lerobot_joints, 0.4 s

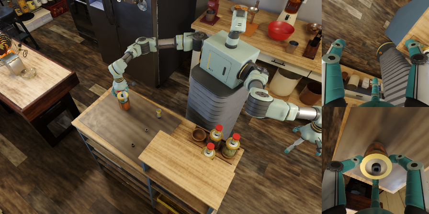R joints 83 46 -79 72 121 -115 46, 583 -365 134, 0 0 -100, 95 30 0, 67, tips 0 -40 146, 38 22 146, -35 21 146. L joints 115 20 77 114 -82 -101 60, 163 586 281, 0 0 -100, 96 -27 0, 142, tips 0 82 147, 71 -41 147, -71 -41 147. Torso joints 383. Base. Camera 990 540 1221, -39 -48 -79, -76 64 -1
{"right_j1.pos": 82.6, "right_j2.pos": 45.5, "right_j3.pos": -79.1, "right_j4.pos": 71.6, "right_j5.pos": 121.1, "right_j6.pos": -114.6, "right_j7.pos": 45.6, "right_grip.pos": 47, "right_thumb_x.pos": 0.0, "right_thumb_y.pos": -40.1, "right_thumb_z.pos": 146.0, "right_index_x.pos": 37.6, "right_index_y.pos": 21.9, "right_index_z.pos": 146.0, "right_middle_x.pos": -35.2, "right_middle_y.pos": 20.7, "right_middle_z.pos": 145.8, "left_j1.pos": 115.4, "left_j2.pos": 20.4, "left_j3.pos": 76.8, "left_j4.pos": 113.6, "left_j5.pos": -81.7, "left_j6.pos": -101.3, "left_j7.pos": 60.3, "left_grip.pos": 100, "left_thumb_x.pos": 0.0, "left_thumb_y.pos": 82.0, "left_thumb_z.pos": 146.6, "left_index_x.pos": 71.1, "left_index_y.pos": -41.0, "left_index_z.pos": 146.5, "left_middle_x.pos": -71.1, "left_middle_y.pos": -41.0, "left_middle_z.pos": 146.5, "t1.pos": 383.4, "forward.pos": 0.0, "left.pos": 0.0, "turn_left.pos": 0.0}

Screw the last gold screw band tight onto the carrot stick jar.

{"right_j1.pos": 86.4, "right_j2.pos": 45.9, "right_j3.pos": -87.1, "right_j4.pos": 72.0, "right_j5.pos": 122.2, "right_j6.pos": -108.6, "right_j7.pos": 91.1, "right_grip.pos": 37, "right_thumb_x.pos": 0.0, "right_thumb_y.pos": -10.0, "right_thumb_z.pos": 135.5, "right_index_x.pos": 1.0, "right_index_y.pos": -0.5, "right_index_z.pos": 129.3, "right_middle_x.pos": 0.0, "right_middle_y.pos": -0.5, "right_middle_z.pos": 129.0, "left_j1.pos": 115.4, "left_j2.pos": 20.3, "left_j3.pos": 76.9, "left_j4.pos": 113.6, "left_j5.pos": -81.8, "left_j6.pos": -101.3, "left_j7.pos": 60.4, "left_grip.pos": 100, "left_thumb_x.pos": 0.0, "left_thumb_y.pos": 82.0, "left_thumb_z.pos": 146.6, "left_index_x.pos": 71.1, "left_index_y.pos": -41.1, "left_index_z.pos": 146.5, "left_middle_x.pos": -71.1, "left_middle_y.pos": -41.0, "left_middle_z.pos": 146.5, "t1.pos": 383.3, "forward.pos": 0.0, "left.pos": 0.1, "turn_left.pos": 0.0}
